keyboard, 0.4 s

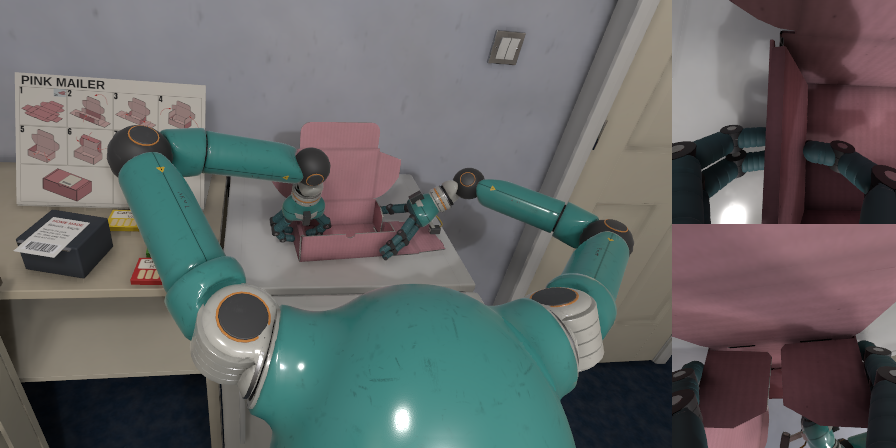R 169 603 888, -79 60 -9, 12 0 -99, 126, tips 0 -84 140, 12 76 146, -12 81 142. L -22 608 849, -7 94 34, 97 -1 23, 26, tips 0 25 128, 12 -19 128, -12 -17 129. Base. Camera 627, 6 55 83, 99 -11 0

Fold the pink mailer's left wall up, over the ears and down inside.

L> a1 f1 x18 thumb 0 -6 -1 index 0 7 -1 middle 0 7 -2
